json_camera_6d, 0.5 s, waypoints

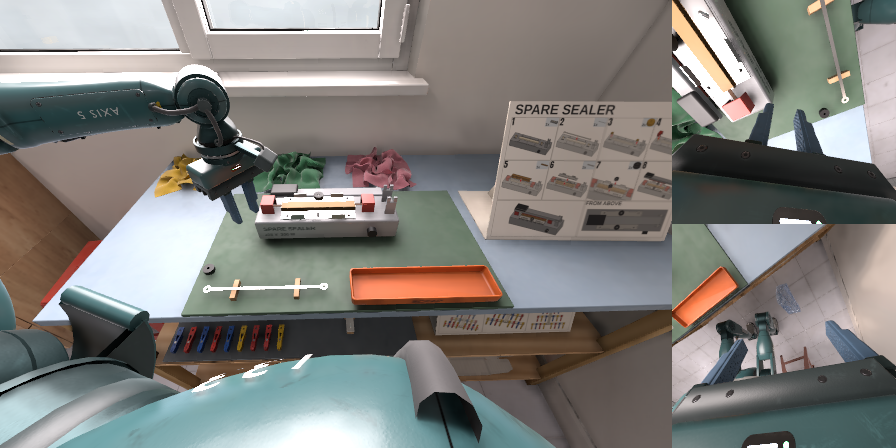R 419 17 168, -1 71 71, 95 22 -21, 110. L -178 -25 469, 0 70 71, -60 57 -56, 30. Base. Head 18 45. Camera 436, 0 -71 -71
{"right": {"position": [0.419, 0.017, 0.168], "rotation": [0.307, -0.672, 0.674, 0.952, 0.221, -0.214], "gripper": 0.110}, "left": {"position": [-0.178, -0.025, 0.469], "rotation": [0.798, 0.426, -0.426, -0.603, 0.567, -0.561], "gripper": 0.030}, "base": [0.000, 0.000, 0.000], "head": [0.313, 0.784]}

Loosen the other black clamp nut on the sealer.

{"right": {"position": [0.419, 0.017, 0.168], "rotation": [0.307, -0.672, 0.674, 0.952, 0.221, -0.213], "gripper": 0.110}, "left": {"position": [-0.082, -0.075, 0.519], "rotation": [-0.176, 0.699, -0.693, -0.984, -0.122, 0.127], "gripper": 0.030}, "base": [0.000, 0.000, 0.000], "head": [0.312, 0.783]}
